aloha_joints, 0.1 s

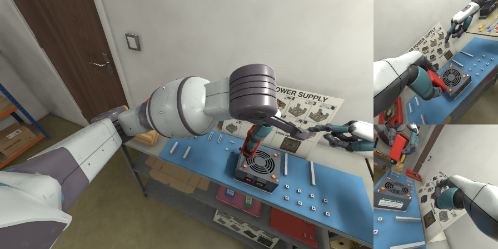R joints 69 74 -69 97 143 -40 -75, 661 -338 1046, 22 42 -88, 43 77 47, 0, tips 44 96 117, 40 136 150, 7 50 80. L joints 70 25 -58 132 40 -105 59, 510 -66 1125, -1 -1 -100, -93 37 0, 36, tips 21 -30 153, 29 -87 154, 6 -86 154. Torso joints 541. Base. Head 20 46. Camera 139 27 1521, 66 24 -72, 34 -94 0
[1.219, 0.431, -1.010, 2.307, 0.701, -1.831, 1.026, 0.30, 0.021, -0.030, 0.153, 0.029, -0.087, 0.154, 0.006, -0.086, 0.154, 1.208, 1.295, -1.204, 1.701, 2.495, -0.693, -1.310, 0.00, 0.044, 0.096, 0.117, 0.040, 0.136, 0.150, 0.007, 0.050, 0.080, 0.541, 0.000, 0.000, 0.000, 0.352, 0.798]

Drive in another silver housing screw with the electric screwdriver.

[1.271, 0.419, -1.081, 2.300, 0.676, -1.900, 1.192, 0.17, 0.013, -0.059, 0.144, 0.030, -0.066, 0.149, 0.007, -0.077, 0.151, 1.204, 1.292, -1.206, 1.697, 2.497, -0.693, -1.313, 0.00, 0.045, 0.096, 0.117, 0.040, 0.136, 0.150, 0.007, 0.049, 0.081, 0.542, 0.000, 0.000, 0.000, 0.352, 0.798]
